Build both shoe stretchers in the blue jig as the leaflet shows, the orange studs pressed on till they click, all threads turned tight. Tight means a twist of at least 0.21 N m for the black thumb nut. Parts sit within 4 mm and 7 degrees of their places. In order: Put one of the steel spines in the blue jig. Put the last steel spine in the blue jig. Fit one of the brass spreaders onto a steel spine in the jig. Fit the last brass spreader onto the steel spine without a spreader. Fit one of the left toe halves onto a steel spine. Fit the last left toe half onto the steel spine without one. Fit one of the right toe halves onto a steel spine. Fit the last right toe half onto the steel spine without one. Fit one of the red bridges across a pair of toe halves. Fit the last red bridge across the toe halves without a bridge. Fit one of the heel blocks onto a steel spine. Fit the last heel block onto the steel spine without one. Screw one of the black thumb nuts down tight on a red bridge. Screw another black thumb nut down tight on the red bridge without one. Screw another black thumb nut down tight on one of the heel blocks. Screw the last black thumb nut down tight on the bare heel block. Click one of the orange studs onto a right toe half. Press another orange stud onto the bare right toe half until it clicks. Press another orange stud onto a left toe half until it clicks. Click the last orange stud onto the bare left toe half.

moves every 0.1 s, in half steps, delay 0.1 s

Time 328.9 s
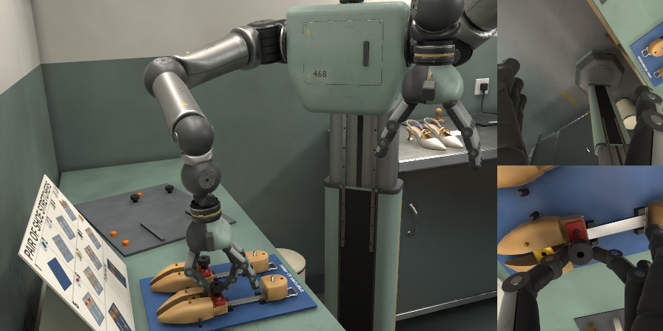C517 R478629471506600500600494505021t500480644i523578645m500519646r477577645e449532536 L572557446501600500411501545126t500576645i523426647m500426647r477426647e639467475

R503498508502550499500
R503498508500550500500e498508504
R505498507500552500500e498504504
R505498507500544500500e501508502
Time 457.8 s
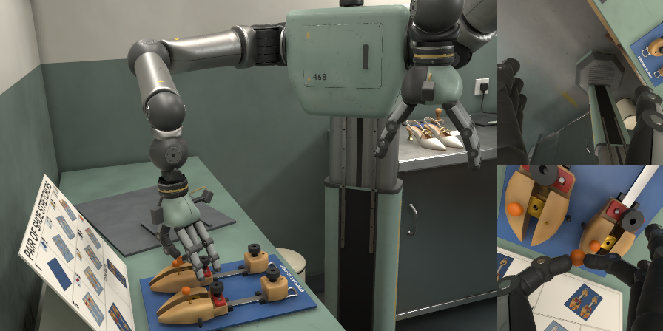C517 R462619473503600499577497437011t500482629i523578645m500511631r477578645e443520541 L572557446501600500411501545126t500576645i523426647m500426647r477426647e638468476

R526530431
R519540453498496501500
R509540477
R504534492
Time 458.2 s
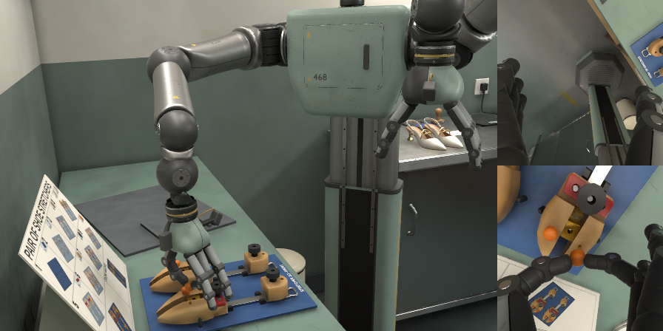C517 R466627462503600499579497439011t500482629i523578645m500511631r477578645e455526530 L572557446501600500411501545126t500576645i523426647m500426647r477426647e639468476

R500520500
hold
hold
hold
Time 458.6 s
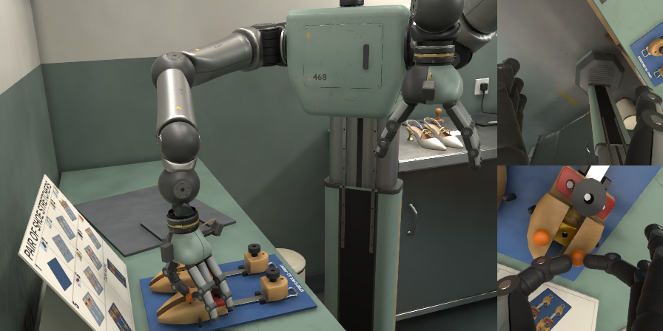C517 R466630461503600498579497439011t500482629i523578645m500511631r477578645e456528530 L572557446501600500411501545126t500576645i523426647m500426647r477426647e639468476

hold
hold
R499498506
R497498507
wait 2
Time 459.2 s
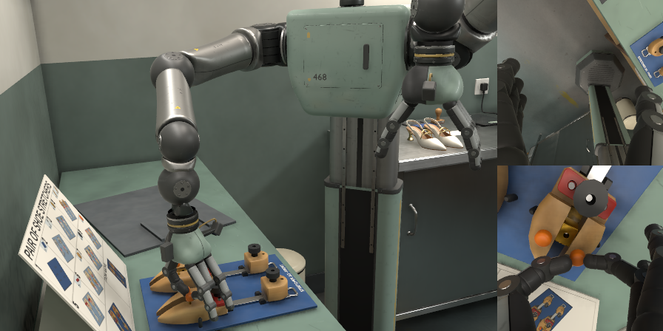C517 R466630462503600498579497439011t500482629i523578645m500511631r477578645e455528530 L572557446501600500411501545126t500576645i523426647m500426647r477426647e639468476

hold
R499500503
R498504501
R498506501
R499504503
R499502503
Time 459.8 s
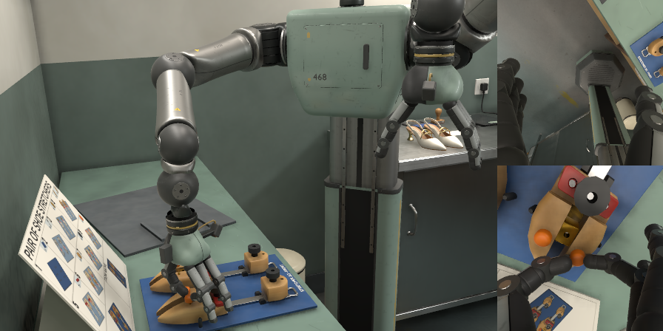C517 R466631461503600499579497439011t500482629i523578645m500511631r477578645e456528530 L572557446501600500411501545126t500576645i523426647m500426647r477426647e639468476

hold
R499500503
R499502503
R499504503
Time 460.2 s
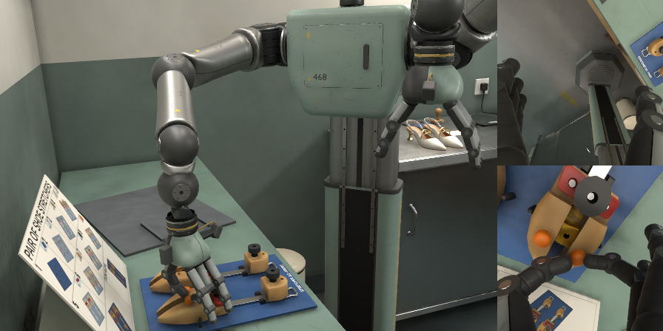C517 R466632461503600498579497439011t500482629i523578645m500511631r477578645e456529530 L572557446501600500411501545126t500576645i523426647m500426647r477426647e639468476

R499506503
R499504503
R499506503
R499498503
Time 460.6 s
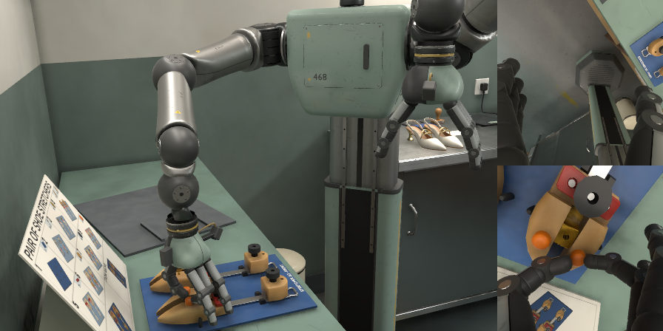C517 R466632461503600498579497439011t500482629i523578645m500511631r477578645e456529529 L572557446501600500411501545126t500576645i523426647m500426647r477426647e638468476

hold
hold
hold
hold
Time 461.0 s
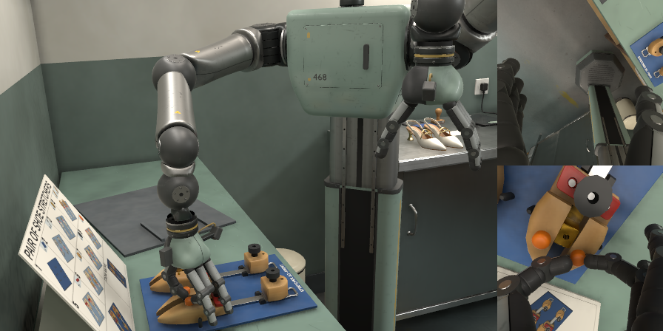C517 R466632461503600498579497439011t500482629i523578645m500512631r477578645e456529530 L572557446501600500411501545126t500576645i523426647m500426647r477426647e638468476

hold
R499500503t500512493i500504498m500482489r500503499
R499504503t500520487i500505497m500472478r500505498
R501506504t500525482i500503498m500465468r500503499
R501508504i500499500r500499500
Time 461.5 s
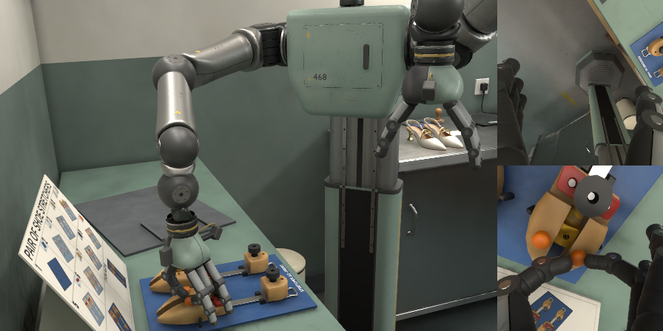C517 R466632461503600498579497439011t500483629i523581644m500512631r477581644e456529530 L572557446501600500411501545126t500576645i523426647m500426647r477426647e638468476

R501512504
R501514504t500525481i500497501r500497501
R501518504i500498501
R501520504
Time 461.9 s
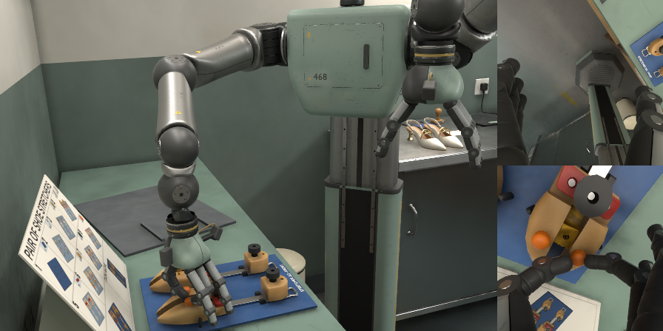C517 R466633461502600498579497439011t500483629i523579644m500512630r477579644e456530529 L573557446501600500411501545126t500576645i523426647m500426647r477426647e638468476

R501524504
R501526504
R501528504
R501532504
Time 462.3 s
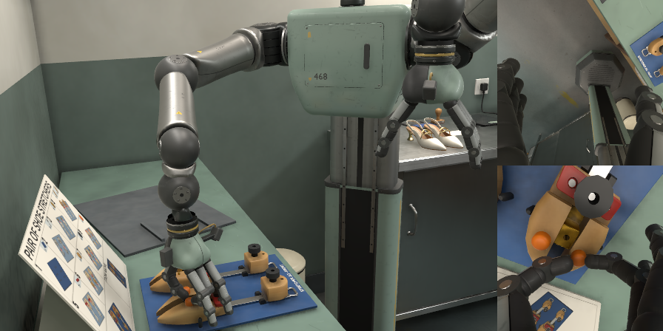C517 R466633461502600498579497439011t500483629i523578645m500512631r477579644e457530529 L573557446501600500411501545126t500576645i523426647m500426647r477426647e638468476

R501534504
R501538504
R501540504
R498500501
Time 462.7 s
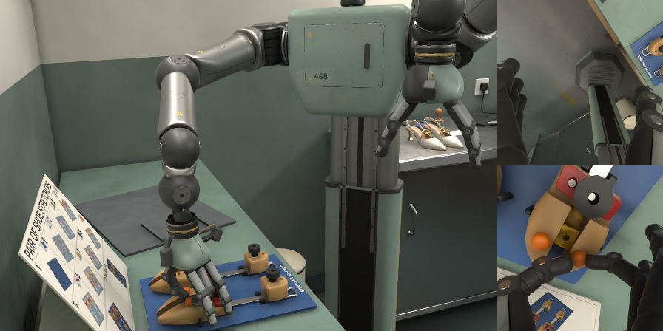C517 R466633461502600498579497439012t500483627i523578645m500513629r477579644e457530529 L573557446501600500411500545126t500576645i523426647m500426647r477426647e638468476

R498500501t500524484m500464470r500499501
Rt500524482m500464467
hold
hold
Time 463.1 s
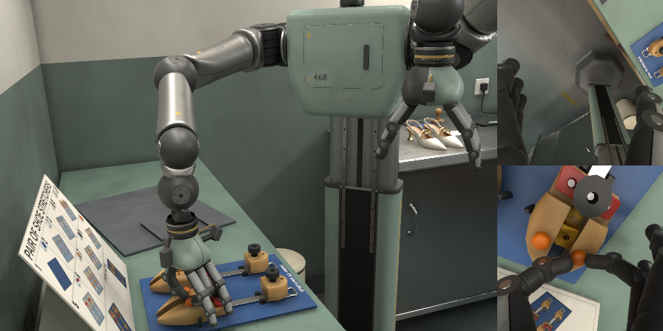C517 R466633461503600499579497439011t500483629i523578645m500512631r477578645e457530529 L572557445501600500411501545126t500576645i523426647m500426647r477426647e638468476

hold
R500506507t500513492m500478486
Rt500499500m500499500
Rm500500501
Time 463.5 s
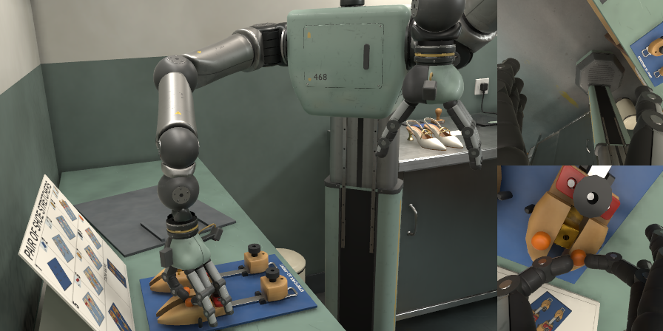C517 R466633461503600498579497439011t500483629i523578645m500512631r477578645e456530529 L572557446501600500411501545126t500576645i523426647m500426647r477426647e638468476

Rt500499500m500501500
R500502507t500499500m500501500
R499498506t500498500m500502500
R499486506t500494500i500502499m500506500r500502499
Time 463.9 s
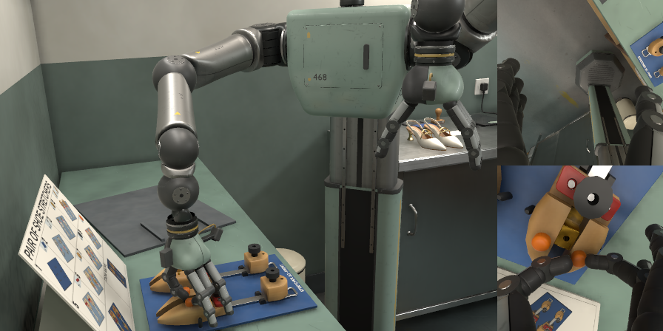C517 R466633461503600498579497439013t500482629i523578645m500513631r477578645e456530530 L572557446501600500411501545126t500576645i523426647m500426647r477426647e638468476

R499470506t500498500i500508496m500505500r500508496
R498460508t500496500i500512493m500506500r500514492
R499460516500504500500i500516490m500504500r500514492
R496468537500508500500i500515490r500513491
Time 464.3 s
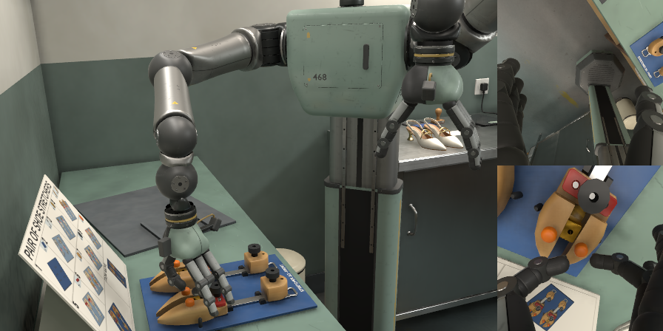C517 R465626463503600498579497438023t500479628i523589639m500519631r477589639e453526532 L572557446501600500411501545126t500576645i523426647m500426647r477426647e639468476

R489476558499512498500i500512492r500512491 L499500503
R483486582499518498500t500500501i500508494r500509493
R478492600502522499500i500505496r500507495
R479498607502522499500e442500581
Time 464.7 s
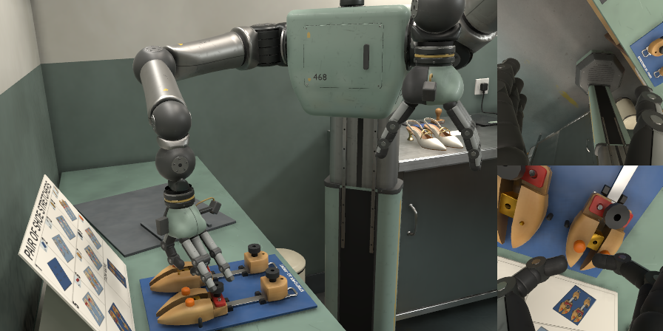C517 R462622479503600498570497429025t500478629i523601631m500521631r477601630e439525546 L572557446501600500411501545126t500576645i523426647m500426647r477426647e639468476

R479502607502524499500e449498581
R479504607502524499500e456502584
R479504607500524500500r500502498e461502588
R480504606500524500500
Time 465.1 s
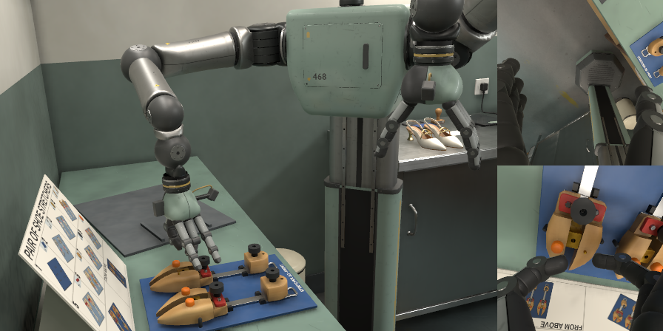C517 R457623501502600497556496417025t500478629i523602629m500521631r477601631e429524566 L572557446501600500411501545126t500576645i523426647m500426647r477426647e638467476

R480504608502524499500
R479504607502522499500
R479504607500522500500
R480504606501524502500
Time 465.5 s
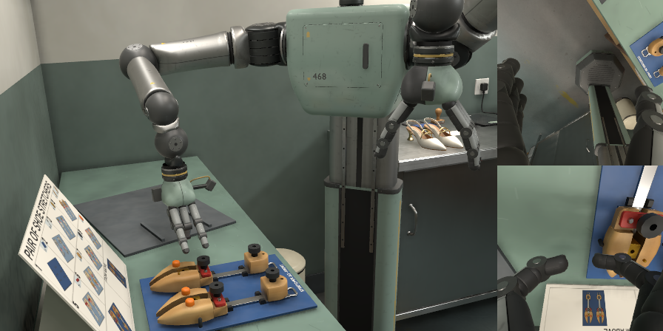C517 R452624525502600497541496409025t500478629i523602629m500521631r477601631e423524589 L572557446501600500411501545126t500576645i523426647m500426647r477426647e638468476

R480504606503524501500
R479502604502524499500
R479502607500524500500
R480504606500522500500
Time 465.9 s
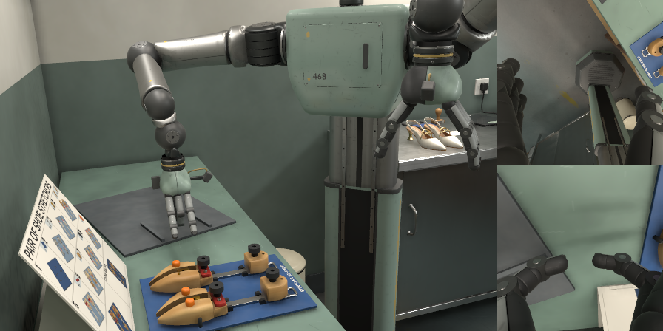C517 R448625548501600497524497403025t500478629i523602629m500521631r477601631e424523613 L572557446501600500411501545126t500576645i523426647m500426647r477426647e638468476

R480504606500522500500
R480504606500524500500
R480502606500524500500
R480502606500524500500e552484600 Le494500499
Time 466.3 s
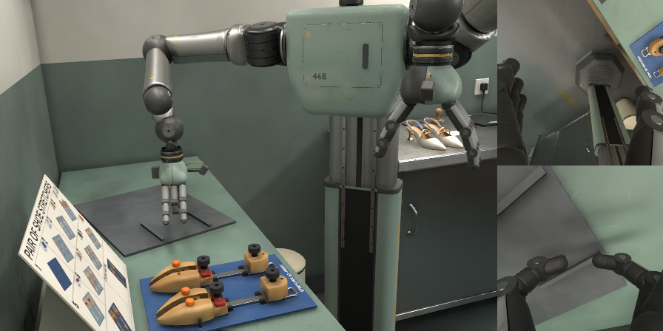C517 R443626570501600497506497400025t500478629i523602629m500521631r477601631e433519637 L572557446501600500411501545126t500576645i523426647m500426647r477426647e638468476

R479504607502524499500
R481504603500522500500
R480504608501524502500
R480502606501524502500e567476570
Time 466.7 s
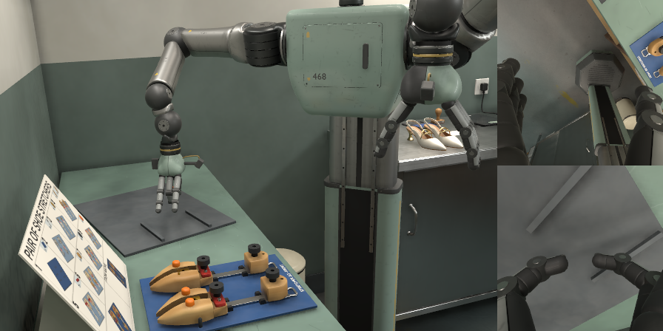C517 R438627594500600497488497401025t500478629i523602629m500521631r477601631e447514657 L572557446501600500411501545126t500576645i523426647m500426647r477426647e638468476

R480502606500524500500e569480562
R480502606500524500500e569482555
R479502607500522500500e566482547
R480502606500522500500e559482537
